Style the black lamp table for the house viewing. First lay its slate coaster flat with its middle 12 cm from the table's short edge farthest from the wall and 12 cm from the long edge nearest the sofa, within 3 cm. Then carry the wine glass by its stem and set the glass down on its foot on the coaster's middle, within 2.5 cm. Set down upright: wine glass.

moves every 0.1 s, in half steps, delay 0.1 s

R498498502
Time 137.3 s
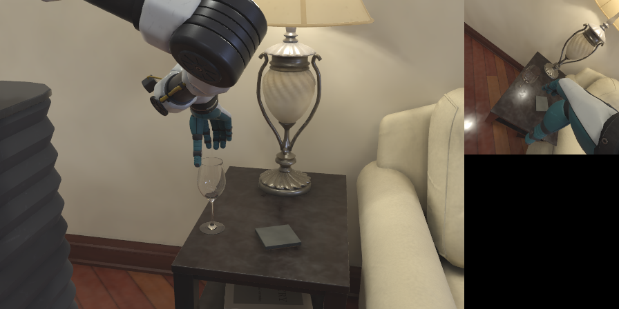C520 R489593499500600500520500598096t515488623i521606624m504606625r487607622l472604602e499518401

Rt500499499i500502499
Rt500492497i500509496m500505498r500503499
Rt498485492i500513493m500514492r500510495l499505497
R496500502t499480487i500521486m500518487r500514491l499511492
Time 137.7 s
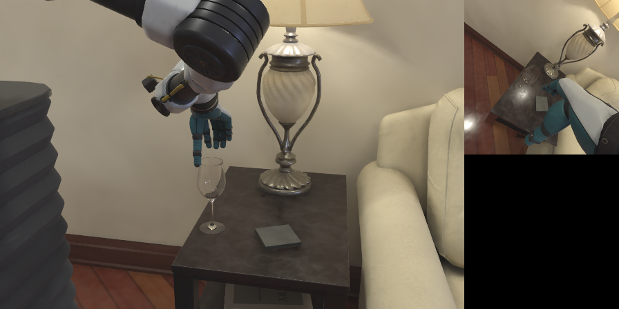C520 R489593499500600500520500598096t515480620i521611622m504612623r487610620l472605602e500516401

Rt499484487i500519485m500517486r500519485l498517485
Rm500512490
Rt501496495
Rr500504497l500504495
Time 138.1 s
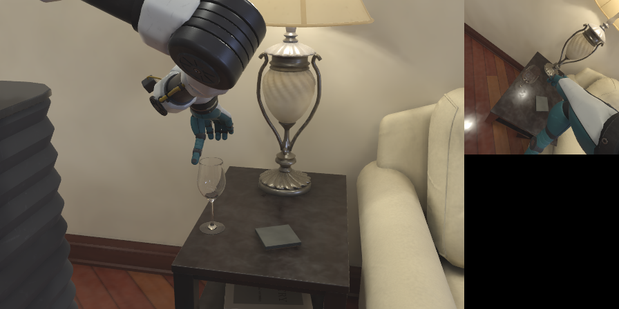C520 R488593499500600500520500598096t514464607i521629608m504630608r487629606l470621589e499519400

R498498502t501501500i500498501m500499501r500500501l500502498
R503498506t501509508i500487510m500488510r500489509l502495505
R507500509500498498500t500512510r500488510l501494506
R514500516500496498500i500488509m500488509r500488509l501494506
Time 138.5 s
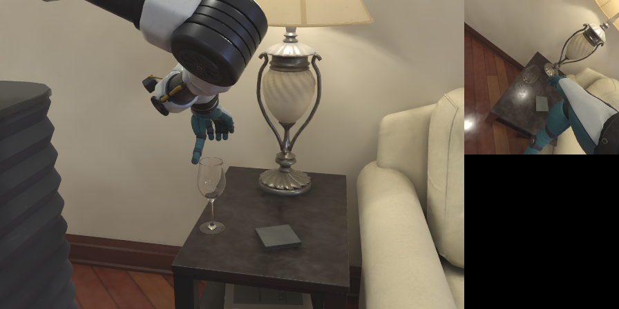C520 R489593500500600500520500598096t515471613i521620615m504622616r487621613l472617592e498519400

R521502522500496498500t500507505i500495504m500494504r500495504l500496504
R531504527500494498500t500505503i500497503m500496503r500496502l500496503
R536506534500492498500t500501501i500499500m500499500
R543508539500488496500t500503501i500492503m500495502
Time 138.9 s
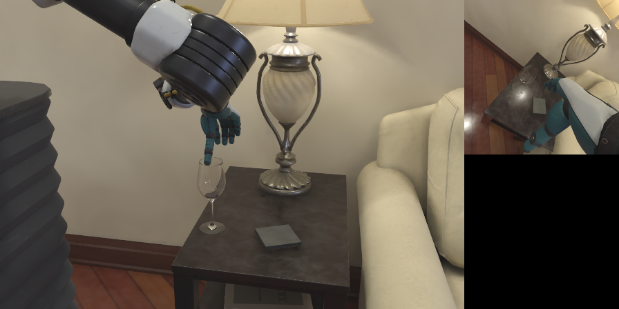C520 R496594505501600500515500599096t515479618i521614620m504615620r487615617l472612596e495529402

R546510545500486496500t500496497i500499500m500499500
R548510547498486498500t500501500
R548510547498486498500t500512504i500496501m500498500
R550510546498484498500t500502501i500502499m500501500
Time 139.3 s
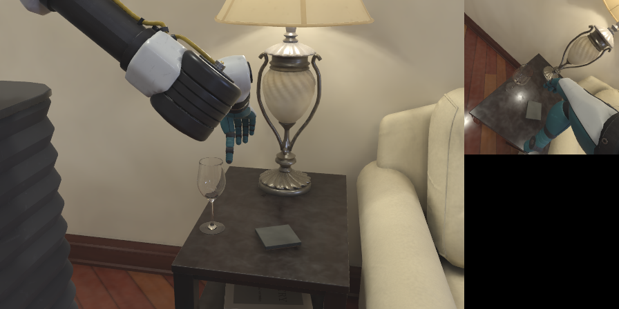C520 R506597514502600499505501600096t515481619i521612620m504613621r487615617l472612596e490541412

R550512548498482500500t500506502i500497502m500498501
R550510548498480500500t500514503i500493502m500496501
R552510546500480500500t500496499i500502499m500501500
R552508544500478502500
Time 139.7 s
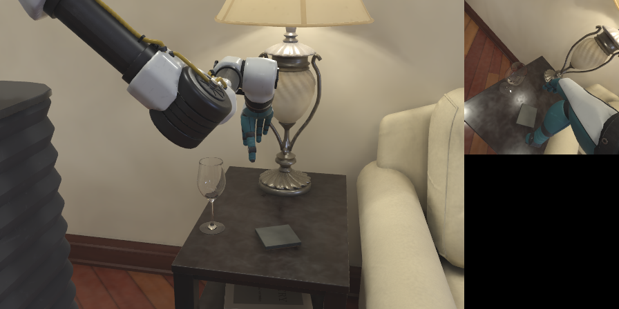C520 R517600524502600498491503600096t515491622i521607622m504610622r487615617l472612596e487547428

R552508544500478502500m500504499
R547506541502478502500t500496498
R542504533504480502500
R535500526504484500500
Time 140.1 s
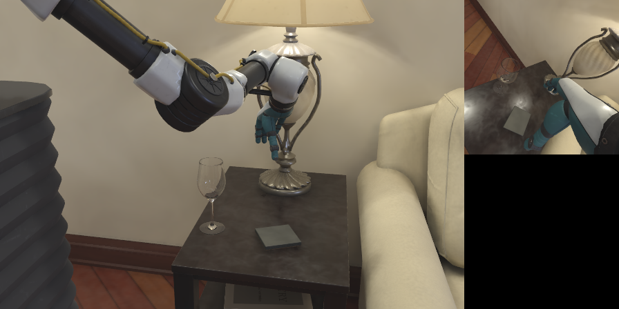C520 R528602533499600499475501597096t515480619i521614619m504614621r487615617l472612596e486545449

R524498519504488500500
R516498512504490500500
R509496507
R502494502502496498500
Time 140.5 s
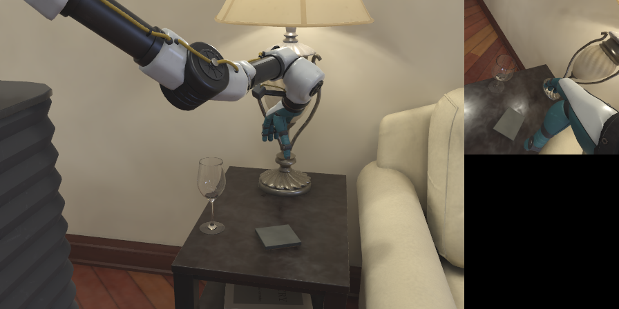C520 R532602536499600501468498595096t515480619i521614619m504614621r487615617l472612596e486541459

hold
R500496498
R498496498
hold
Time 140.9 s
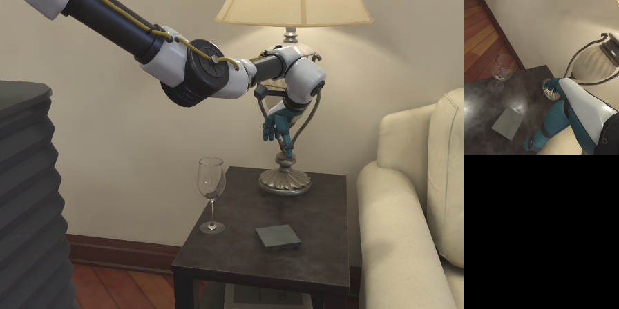C520 R532602537500600502467498595096t515480619i521614619m504614621r487615617l472612596e486540459

hold
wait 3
R496492496
R493492495
hold
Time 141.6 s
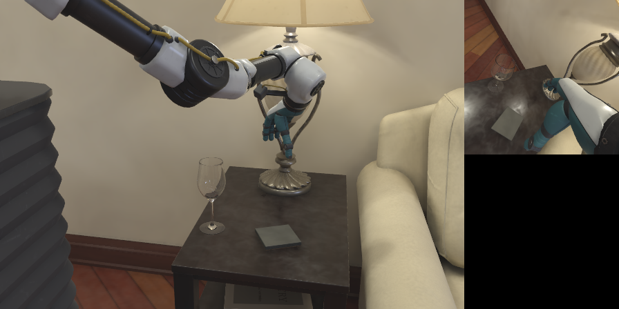C520 R532602536500600502467498595096t515480619i521614619m504614621r487615617l472612596e486541458

hold
R498494498
hold
R498498498
R498506498e501506506
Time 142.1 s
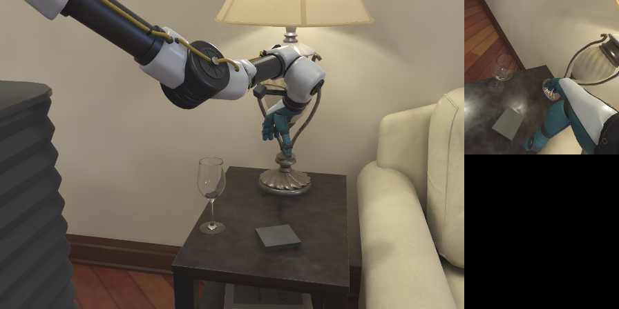C520 R532602536500600502468498595096t515480619i521614619m504614621r487615617l472612596e486541458

R496516498e503518506
R496530498e502534504
R498538498e502540504
R498546498e503544506
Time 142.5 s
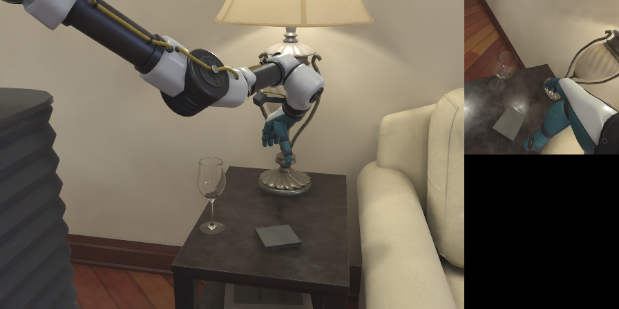C520 R532609536500600501467498595096t515480619i521614619m504614621r487615617l472612596e486547458

R498546498500500500500e501542506
R496542498e502542504
R496532498e504542500
R498532498e506542497
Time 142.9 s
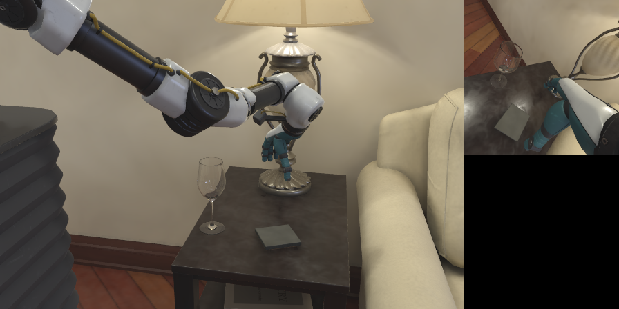C520 R532619536499600501467499595096t515480619i521614619m504614621r487615617l472612596e486557458

R498538496e504544500
R498538496e504544500
R498534498e506542499
R498536498e506542499
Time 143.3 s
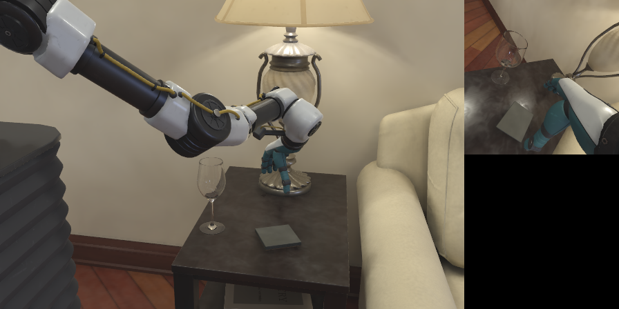C520 R532627536499600501468499595096t515480619i521614619m504614621r487615617l472612596e487566457

R498538496e506544499
R498538496e506544499
R498536498500500500500e506542499
R496538498e506544499
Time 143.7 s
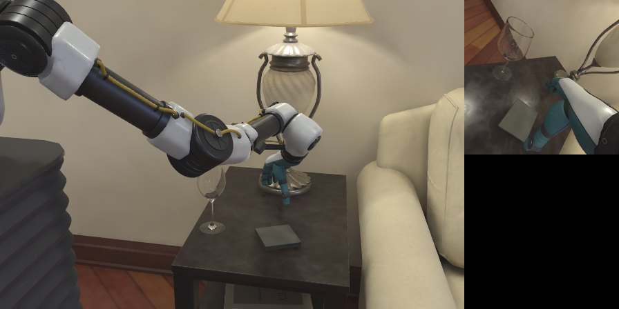C520 R532637536499600501467499595096t515480619i521614619m504614621r487615617l472612596e488576456

R498534498e506544497
R498536498e506544497
R498538498e506544497
R496540498e506544497
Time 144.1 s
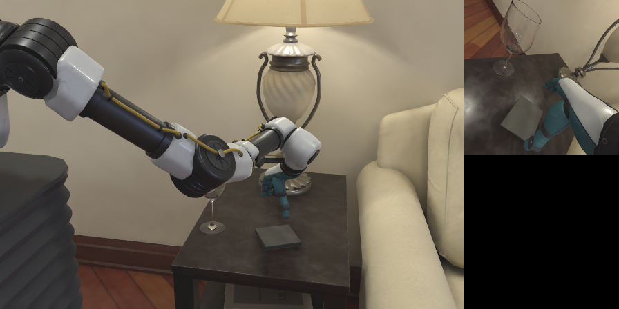C520 R532645536499600501467499595096t515480619i521614619m504614621r487615617l472612596e489585455

R498536498e508542497
R498534498e508542497
R498532498e509542495
R498528498e511542493
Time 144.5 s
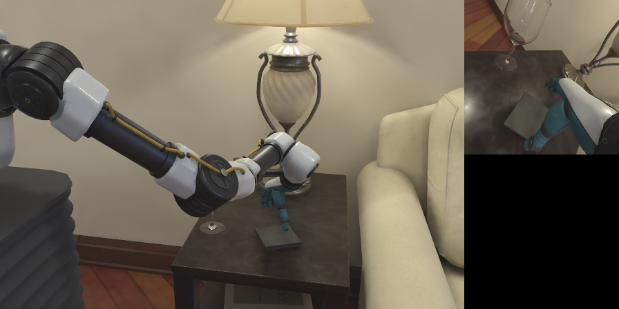C520 R532654536499600501467499595096t515480619i521614619m504614621r487615617l472612596e491594453

R498522498e515538490
R498512500e511524493
R498500500
hold
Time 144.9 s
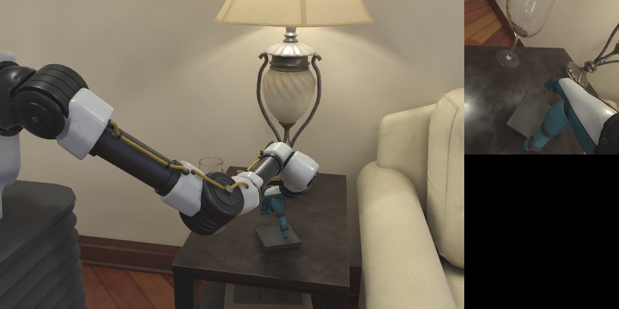C520 R532657536499600501467499595096t515480619i521614619m504614621r487615617l472612596e493600451

hold
hold
hold
hold
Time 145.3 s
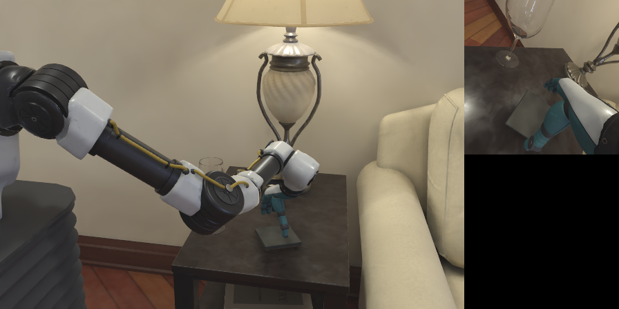C520 R532657536499600501467499595096t515480619i521614619m504614621r487615617l472612596e493600451

R498502498
R500506496502500500500
R499508494
R501508494
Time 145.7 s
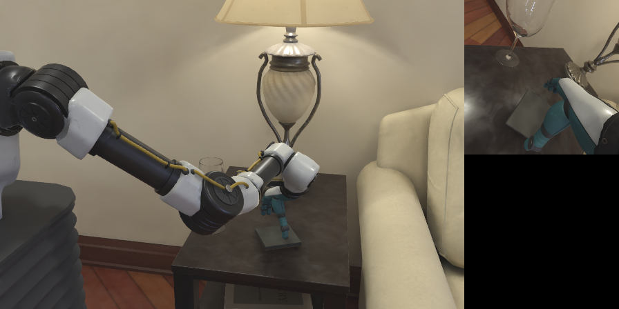C520 R532658536499600502467498595096t515480619i521614619m504614621r487615617l472612596e493600451

R502508496
R500508496
R500508496
R499510494
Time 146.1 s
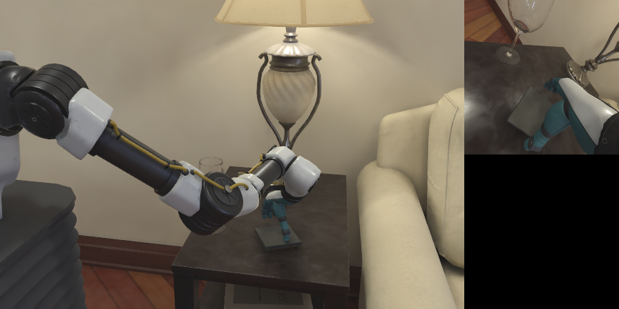C520 R533661535499600502467498595096t515480619i521614619m504614621r487615617l472612596e493600452

R500510496
R498508498
R498508498
R498508498
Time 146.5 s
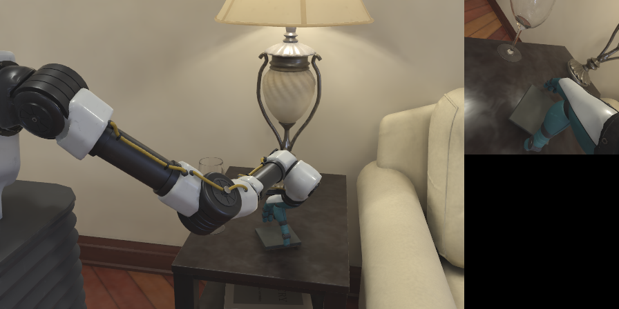C520 R533663535499600502467498595096t515480619i521614619m504614621r487615617l472612596e492601453

R498508498
R498508498
R498508498
R498508498
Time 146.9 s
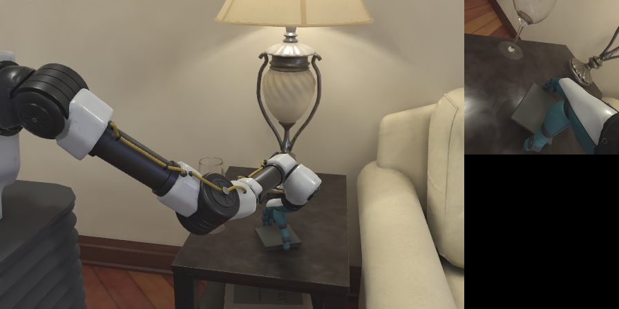C520 R533666535499600502467498595096t515480619i521614619m504614621r487615617l472612596e491602454

R498508498
R498508498
R498508498
R498496498
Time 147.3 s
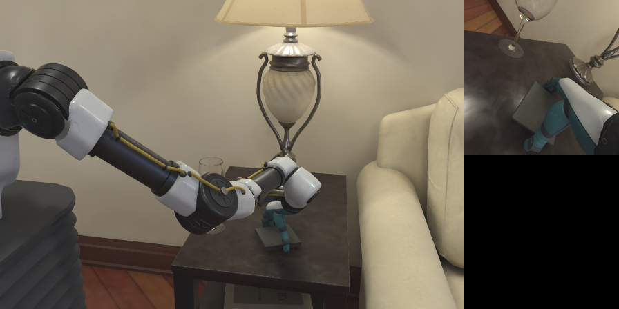C520 R533667535499600502467498595096t515479618i521614619m504614620r487615617l472612596e490602455

R498494496
hold
hold
hold
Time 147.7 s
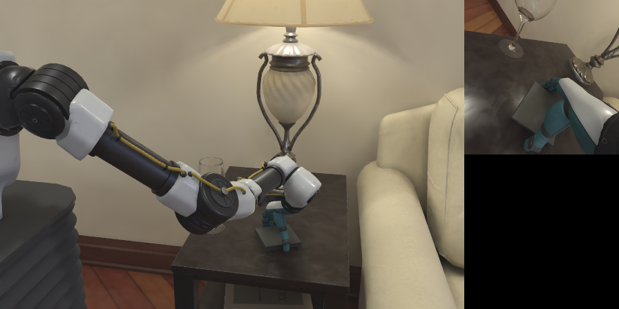C520 R533667535499600502467498595096t515480618i521614619m504615621r487615617l472612596e491602455

R498496498
Rt500511506i500489506m500488505r500489505l500489508
R498494500
R498494500t500512505i500487505m500488504r500490504l501490506
R498496498t500513502i500489501m500489501r500489501l501492504
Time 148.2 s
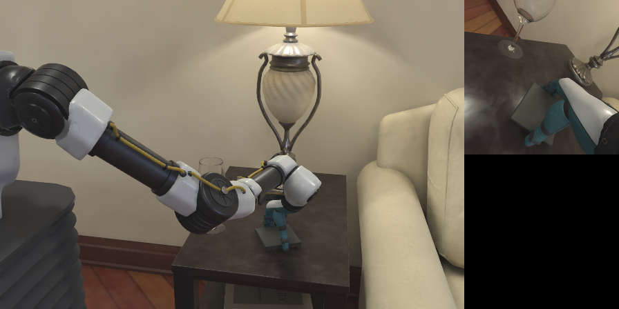C520 R533666535499600502467498595096t515487623i521604625m504606625r487604622l472601604e491602455

R500498498t500499500i500502500m500488501r500488500
Rm500487500r500489500l500498501
Rm500486501r500502500
R498498496t500509502i500493502m500500501r501500500
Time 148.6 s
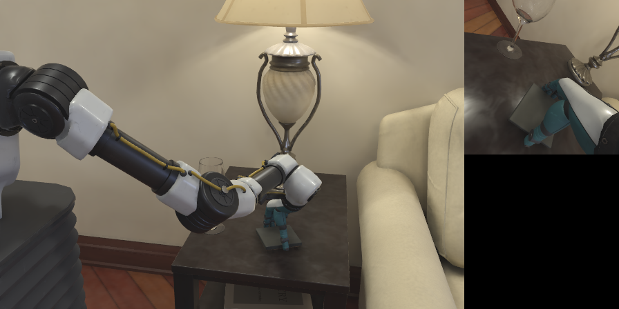C520 R533666536499600503467497594096t516484622i521605624m504597625r487596622l472597606e491602455

Rt500530505i499484504m500498501r500498500
Rt501547503i499476504m500492501r500494501
Rt501551500i499474503m500488500r500493501
Rt501552500i500473502m500483499l500498501
Rt500554501i500470501m500482499l500496502
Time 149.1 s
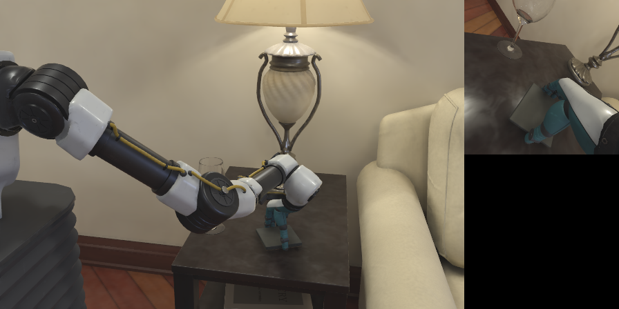C520 R534666535499600502467497595095t516489623i521601626m504598625r487597622l472597606e491602455

R496496498
R496488498i500472501
R499480494500502500500
R505472487502508500500
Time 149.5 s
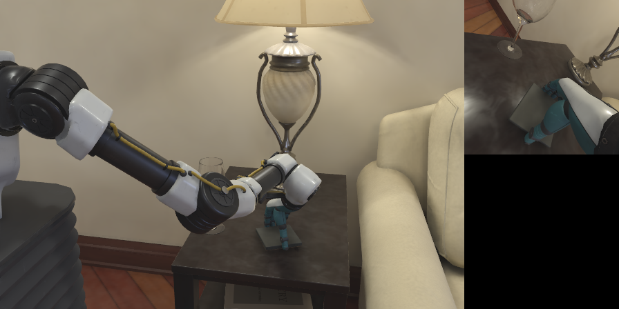C520 R533665535500600502468498595095t516488623i521599626m504598625r487596622l472593608e491601454

R512474480502514500500
R518494468500518500500t502545496i499475499m500486499r500495500l500498501
R524502465500524502500t503526489i499476494m500486498r500495499l500494501
R526496465500526502500t499479500i500502499m500494501r500486499l500485501
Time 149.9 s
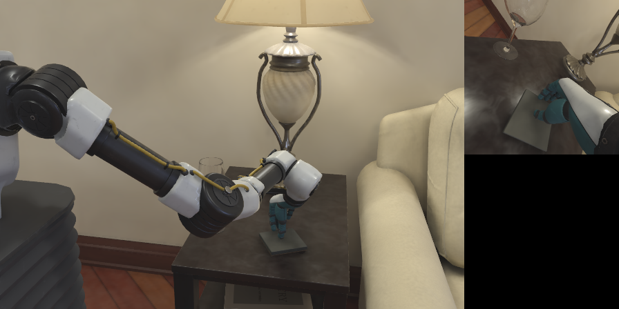C520 R537662531500600502478498598017t516543624i521570626m504580624r488589622l472592608e494599445

R524494463500526500500t498463502i501517500m500507501r500497500l500497500
R515496474500518498500t498464504i501520502r500501500l500502500
hold
hold
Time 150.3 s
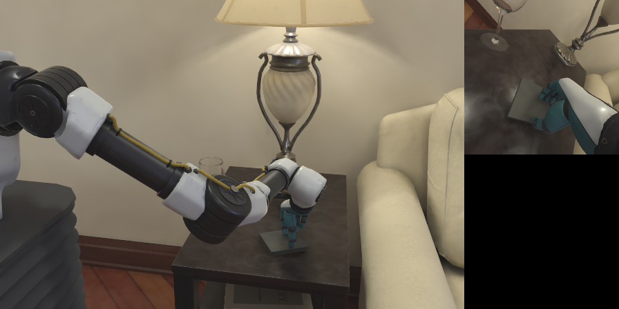C520 R541661525500600502493498600056t515512625i521582625m504583625r488584622l472587609e496597439

R496496500500496500500t500499500
R494494501500492500500t500488500i500512500m500512500r500512500l500509497
R492492503500488500500t500477498i500523498m500523499r500523499l500517493
R489492505500484500500t501476495i500527494m500526496r500526496l500520490
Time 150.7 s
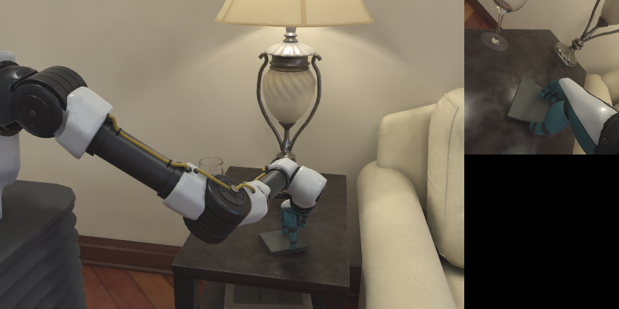C520 R541661526500600501489499599073t515503625i521591626m504591625r488592622l472592608e496597440

R487492508500480500500t501482494m500518496r500517495
R487492508500476500500m500509497r500508496l500508494
R487494506500478500500t501495497l499505497
R489494505500482500500t500498499
